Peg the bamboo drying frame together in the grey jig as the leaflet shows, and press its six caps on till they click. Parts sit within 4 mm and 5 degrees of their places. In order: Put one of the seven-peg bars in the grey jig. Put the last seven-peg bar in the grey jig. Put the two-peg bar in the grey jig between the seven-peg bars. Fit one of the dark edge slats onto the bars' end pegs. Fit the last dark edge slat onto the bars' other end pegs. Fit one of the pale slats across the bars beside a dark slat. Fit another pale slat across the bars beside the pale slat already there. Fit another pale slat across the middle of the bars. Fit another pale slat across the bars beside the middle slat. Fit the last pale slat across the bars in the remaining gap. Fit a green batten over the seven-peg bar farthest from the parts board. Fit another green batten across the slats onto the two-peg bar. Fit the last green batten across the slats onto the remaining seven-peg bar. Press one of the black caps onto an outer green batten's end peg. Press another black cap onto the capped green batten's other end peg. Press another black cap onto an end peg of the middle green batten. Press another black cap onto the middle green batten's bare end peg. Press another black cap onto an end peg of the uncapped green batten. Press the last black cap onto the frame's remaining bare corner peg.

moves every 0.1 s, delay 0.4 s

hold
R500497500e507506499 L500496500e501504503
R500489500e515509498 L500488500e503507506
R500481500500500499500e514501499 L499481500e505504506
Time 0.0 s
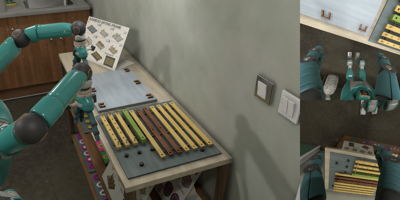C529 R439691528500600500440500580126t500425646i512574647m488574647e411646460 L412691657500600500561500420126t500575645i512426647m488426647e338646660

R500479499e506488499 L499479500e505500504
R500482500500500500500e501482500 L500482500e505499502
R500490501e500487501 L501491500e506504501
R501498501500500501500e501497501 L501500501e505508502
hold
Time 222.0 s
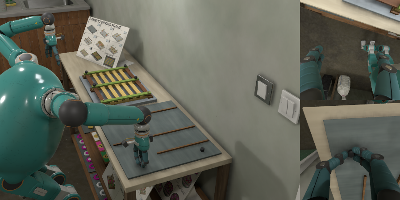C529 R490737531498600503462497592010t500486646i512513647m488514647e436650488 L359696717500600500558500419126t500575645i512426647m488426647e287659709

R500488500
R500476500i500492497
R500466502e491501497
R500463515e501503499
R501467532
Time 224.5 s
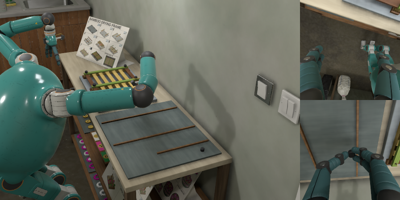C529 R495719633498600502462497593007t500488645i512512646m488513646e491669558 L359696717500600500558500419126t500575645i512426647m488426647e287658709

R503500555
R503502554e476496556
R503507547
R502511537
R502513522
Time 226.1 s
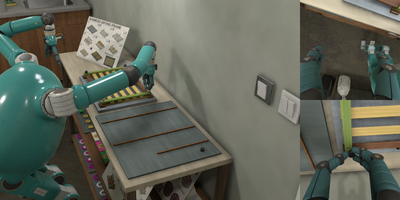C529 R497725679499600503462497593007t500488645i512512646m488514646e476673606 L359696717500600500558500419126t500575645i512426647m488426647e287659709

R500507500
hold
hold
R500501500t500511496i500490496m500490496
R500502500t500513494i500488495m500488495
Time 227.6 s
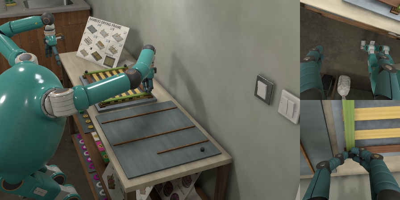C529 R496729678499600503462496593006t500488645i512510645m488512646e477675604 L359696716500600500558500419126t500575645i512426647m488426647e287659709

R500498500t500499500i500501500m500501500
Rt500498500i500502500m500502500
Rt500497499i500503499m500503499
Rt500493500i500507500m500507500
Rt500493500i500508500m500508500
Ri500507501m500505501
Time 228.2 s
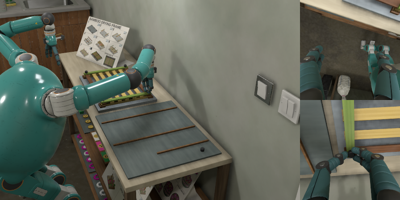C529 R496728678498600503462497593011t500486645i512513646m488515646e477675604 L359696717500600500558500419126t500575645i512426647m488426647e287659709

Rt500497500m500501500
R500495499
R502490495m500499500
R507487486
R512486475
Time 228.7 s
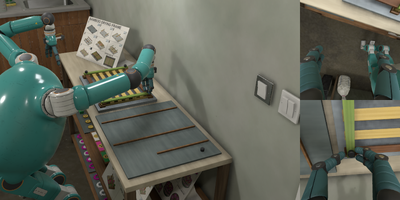C529 R496728678498600503462497593026t500479645i512521646m488522646e477675604 L359696717500600500558500419126t500575645i512426647m488426647e287659709

R518490464e518492464
R522495457
R524499454
R523501453
R523500453
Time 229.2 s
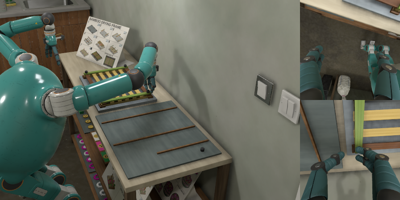C529 R501722668499600503462497593026t500478645i512521647m488521646e483672594 L359696717500600500558500419126t500575645i512426647m488426647e287659709

R524499453
R524500453e505496459
R524500454
R523500454
R523500453
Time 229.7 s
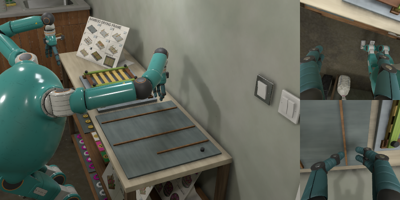C529 R514722642498600503462496593026t500478645i512521647m488521646e490672570 L359696717500600500558500419126t500575645i512426647m488426647e287659708

R524500453
R524500453
R524500453
R524500454
R524500454e495496477
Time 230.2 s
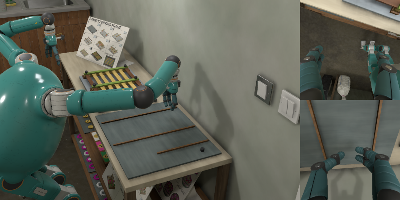C529 R528722614498600503462496592026t500478645i512521647m488521646e491671550 L359696717500600500558500419126t500575645i512426647m488426647e287659708

R523500454e494495480
R523500454e496497484
R524500454e495498486
R524499453
R524501453
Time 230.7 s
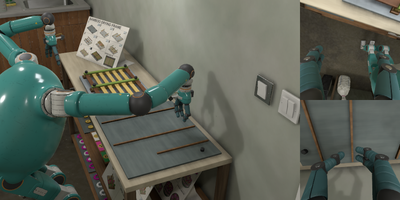C529 R541722589498600503462496593026t500478645i512521647m488521646e488670537 L359696717500600500558500419126t500575645i512426647m488426647e287658708

R523506455
R522511459
R516520471
R509528484
R504524493
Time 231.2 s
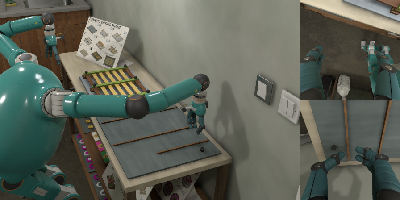C529 R552722566497600503462496593026t500478645i512521647m488521646e487670532 L359696717500600500558500419126t500575645i512426647m488426647e287659709

R502515497
R500507500
hold
R500500500
hold
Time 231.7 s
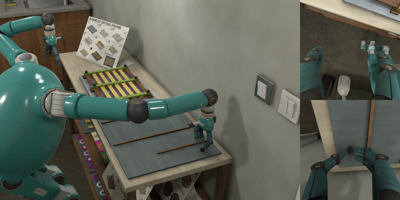C529 R557734556498600503462497593026t500478645i512521647m488521646e487675532 L359696717500600500558500419126t500575645i512426647m488426647e287659709

hold
R500501500
R500503500
R500506501
R500508501
R500508500
R500507500
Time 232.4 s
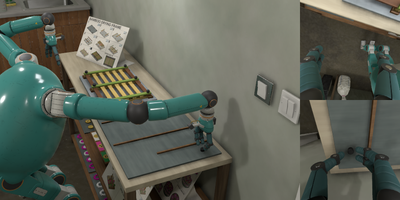C529 R557734556498600502462497593026t500478645i512521647m488521646e487676532 L359696717500600500558500419126t500575645i512426647m488426647e287659709

R500505500
hold
hold
hold
Rt500505500i500495500m500496500
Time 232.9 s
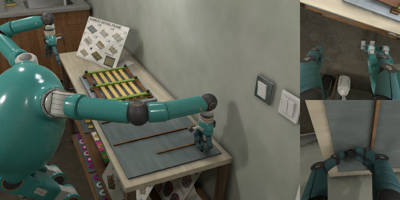C529 R557738557498600502462497593026t500478645i512521647m488521646e487677532 L359696717500600500558500419126t500575645i512426647m488426647e287659709

hold
Rt500505500i500495500m500496500
Rt500505500i500495500m500496500
Rt500505500i500495500m500496500
Rt500505500i500495500m500496500
Rt500505500i500495500m500496500
Rt500501500i500499500m500499500
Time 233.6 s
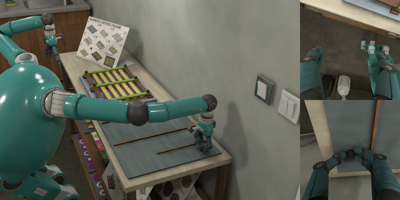C529 R557738557498600502462497593015t500484645i512516647m488517646e487677532 L359696717500600500558500419126t500575645i512426647m488426647e287659709

Rt500504498i500496498m500497499
Rt500508496i500493497m500494498
Rt500511495i500491496m500492497
Ri500492497
R500497500t500510496i500492497m500492497
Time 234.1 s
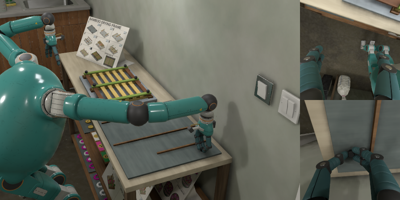C529 R557738557498600502462497593010t500487646i512513647m488514647e487677532 L359696717500600500558500419126t500575645i512426647m488426647e287659709

R500492500
R500482500
R499472500
R494465505e498483496
R483463513e494480490
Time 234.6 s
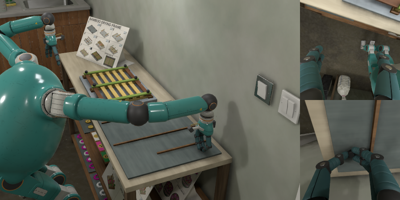C529 R557737557498600503462497593007t500488645i512512646m488513646e487677532 L359696717500600500558500419126t500575645i512426647m488426647e287659709

R472470522
R463484529
R459493533
R458499534
R459501534
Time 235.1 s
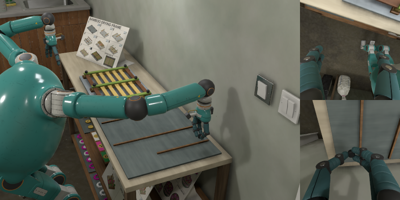C529 R549719564498600502462497593007t500488645i512512646m488513646e485669528 L359696717500600500558500419126t500575645i512426647m488426647e287659709

R458501534
R458500534e500497501
R459500534e502497505
R459500534e504498509
R459501534e505499511
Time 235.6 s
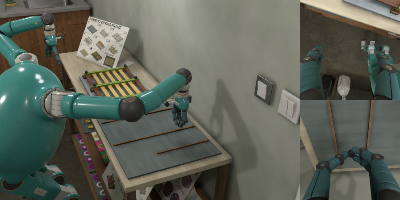C529 R526718582499600502462497593007t500488645i512512646m488513646e481667522 L359696717500600500558500419126t500575645i512426647m488426647e287659709

R459500534
R459500534
R459500533
R459500533
R459500534
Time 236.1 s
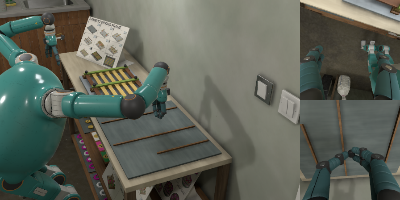C529 R506718599498600503462497593007t500488645i512512646m488513646e484666527 L359696717500600500558500419126t500575645i512426647m488426647e287659709

R459500534
R459500534e507498538
R459500534
R459500533
R459500533
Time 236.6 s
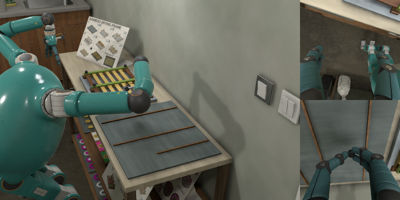C529 R483718618498600503462497593007t500488645i512512646m488513646e489668542 L359696717500600500558500419126t500575645i512426647m488426647e287659709

R460500534
R460500534
R459500534e492497547
R459500534e488497548
R463504531e486498544
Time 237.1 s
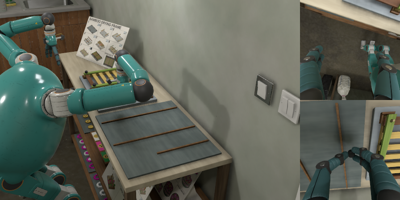C529 R461718636498600503462497593007t500488645i512512646m488513646e490667566 L359696717500600500558500419126t500575645i512426647m488426647e287659709

R469510526
R479512518m500491496
R490512508
R497510502
hold
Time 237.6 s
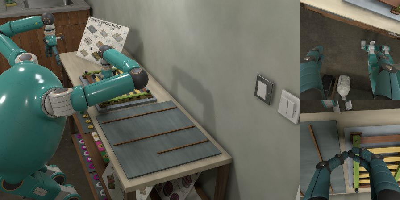C529 R440720654498600503462497593007t500488645i512512646m488513646e484667590 L359696717500600500558500419126t500575645i512426647m488426647e287659709

hold
hold
R499500499
R498500497
R497500495
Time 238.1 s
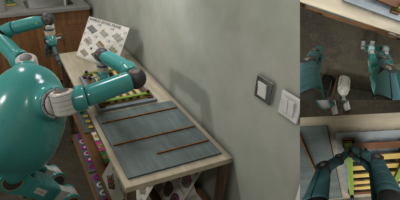C529 R438724656498600503462496593007t500488645i512512646m488513646e483669593 L359696717500600500558500419126t500575645i512426647m488426647e287659709

R497501495
R499505498
R500509500
R500507500
hold
hold
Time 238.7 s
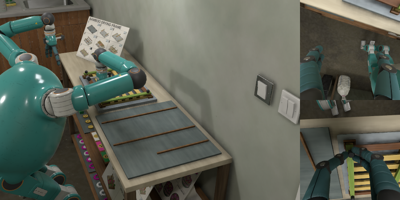C529 R436725654498600504462496592007t500488645i512512646m488513646e483669593 L359696717500600500558500419126t500575645i512426647m488426647e287659709

hold
R500501500t500514494i500489496m500489496
R500503500t500515493i500488495
R500505500m500488495
R500505500
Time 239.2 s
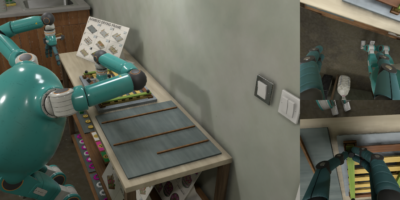C529 R436727654498600503462496592007t500488645i512512646m488513646e483670593 L359696717500600500558500419126t500575645i512426647m488426647e287659709

R500506500
R500507500
R500508500
R500507500
R500507500i500491497
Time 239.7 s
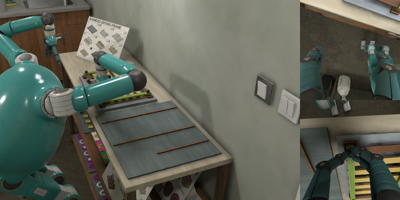C529 R436728654498600504462496592006t500489645i512511646m488512646e483671593 L359696716500600500558500419126t500575645i512426647m488426647e287659709

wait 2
R500502500t500507497i500496499m500494498
R500498500t500500501i500499500m500499500
R500498500t500498500i500501500m500501500
R500498500t500498500i500502500m500502500
R500494500t500497499i500503499m500503499
R500487500t500491500i500508500m500508500
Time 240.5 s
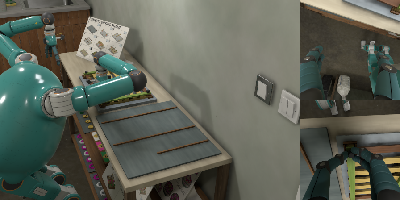C529 R436728654498600504462496593008t500487645i512511646m488513646e483671593 L359696717500600500558500419126t500575645i512426647m488426647e287659709

R500476500t500483500i500518500m500518500
R500466500t500481500i500521501m500519501
R500461499t500486500
R500462499e496478498
R500472500i500503500e496482499
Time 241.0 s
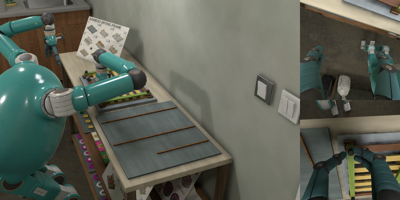C529 R436720654498600504462496592033t500474646i512524646m488526646e483668593 L359696717500600500558500419126t500575645i512426647m488426647e287659709

R500483500
R500492500
hold
hold
hold
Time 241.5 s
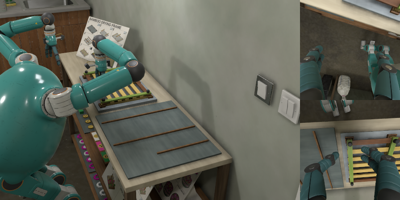C529 R436705654498600503462496593054t500464645i512535646m488535646e481659592 L359696717500600500558500419126t500575645i512426647m488426647e287659709

hold
hold
hold
hold
hold
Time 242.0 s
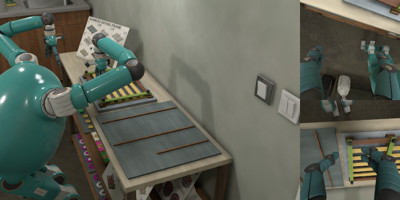C529 R437705654498600503462496593054t500464645i512535646m488535646e481659592 L359696717500600500558500419126t500575645i512426647m488426647e287659709

hold
hold
hold
hold
hold
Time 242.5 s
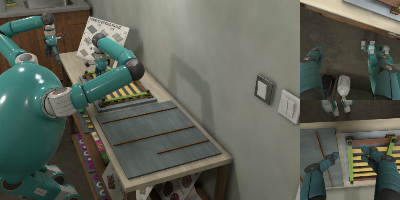C529 R437705654498600503462496593054t500464645i512535646m488535646e481659592 L359696717500600500558500419126t500575645i512426647m488426647e287659709

done
